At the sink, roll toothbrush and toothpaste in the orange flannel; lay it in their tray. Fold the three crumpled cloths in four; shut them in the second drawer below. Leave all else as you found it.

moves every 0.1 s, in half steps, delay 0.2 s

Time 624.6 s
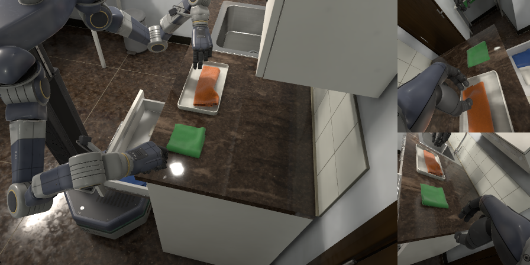C552 R476673353519597518571474566029t515525624i524569625m506569625r490540566l479539559e393682329 L505676473501600491489509599026t515474624i524433625m506433625r490460566l479461560e459683524

R497500502
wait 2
R498498501
hold
L496500498
L495502481502502499500e504496505
L494504462502504499500e506488511
L491504449500504500500e508482511
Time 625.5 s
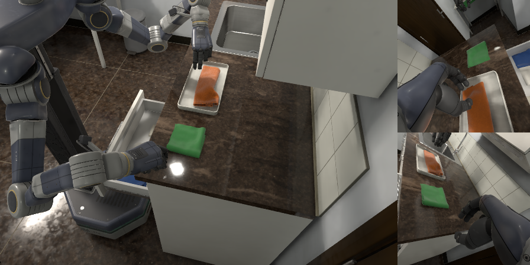C552 R476673353519597518571474566029t515525624i524569625m506569625r490540566l479539559e393682329 L505676472501600491489509599026t515474624i524433625m506433625r490460566l479461560e458683524

L490508437500506500500e513486497
L490512427502508499500e519494478
L486514420502508499500e522498466
L487514414503508500500
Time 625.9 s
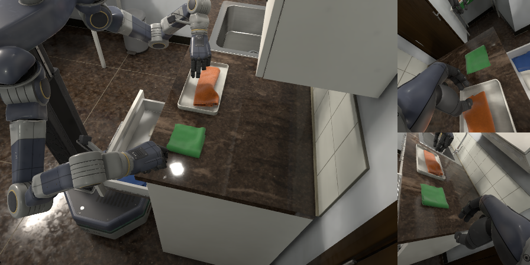C552 R476673353519597518571474566029t515525624i524569625m506569625r490540566l479539559e393682329 L504678460500600493494507600026t515474624i524433625m506433625r490460566l479461560e460680525

L488516411503510500500
L486518410502510499500
L486518410502510499500
L486520413503508500500
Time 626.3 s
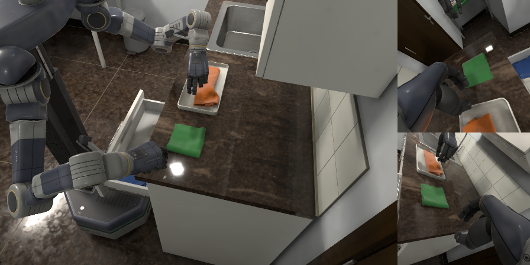C552 R476673353519597518571474566029t515525624i524569625m506569625r490540566l479539559e393682329 L502681443500600495500505600026t515474624i524433625m506433625r490460566l479461560e466679516

L486520415502508499500
L488520421502508499500
L489520426502508499500
L490520434503508498500
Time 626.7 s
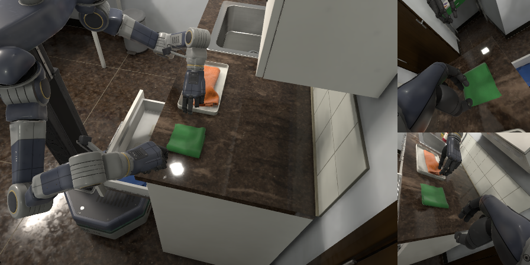C552 R476673353519597518571474566029t515525624i524569625m506569625r490540566l479539559e393682329 L499685423500600497507503600026t515474624i524433625m506433625r490460566l479461560e471678504

L490522444503508498500
L491522452503506500500
L490524457503506500500
L491528459503506498500
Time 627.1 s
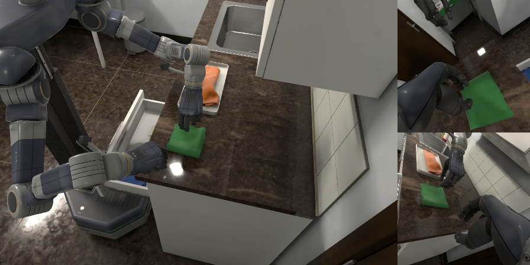C552 R476673353519597518571474566029t515525624i524569625m506569625r490540566l479539559e393682329 L497691407500600501514499599026t515474624i524433625m506433625r490460566l479461560e473676494

L492530460503506498500
L493530465504504499500
L494530472504504499500
L496526478
